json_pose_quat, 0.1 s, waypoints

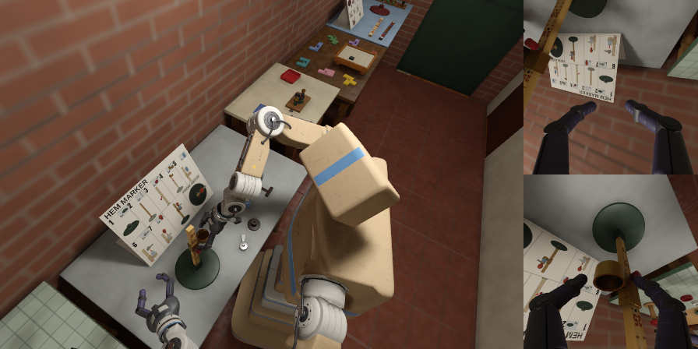R 406 71 222, 41 23 -88, -41 91 4, 68, tips 0 -43 146, 0 42 147. L 476 278 275, 69 -57 -45, 49 82 -28, 42, tips 0 29 146, 0 -29 146. Base. Camera 203 425 1121, 6 -60 -79, -96 -24 11
{"right": {"position": [0.406, 0.071, 0.222], "rotation": [0.230, -0.200, 0.950, 0.071], "gripper": 0.068, "thumb": [0.000, -0.043, 0.146], "index": [0.000, 0.042, 0.147]}, "left": {"position": [0.476, 0.278, 0.275], "rotation": [0.461, 0.152, 0.836, -0.254], "gripper": 0.042, "thumb": [0.000, 0.029, 0.146], "index": [0.000, -0.029, 0.146]}, "base": [0.000, 0.000, 0.000]}

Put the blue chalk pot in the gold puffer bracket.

{"right": {"gripper": 0.071, "thumb": [0.000, -0.044, 0.147], "index": [0.000, 0.044, 0.147]}, "left": {"rotation": [0.459, 0.151, 0.837, -0.255], "gripper": 0.043}}
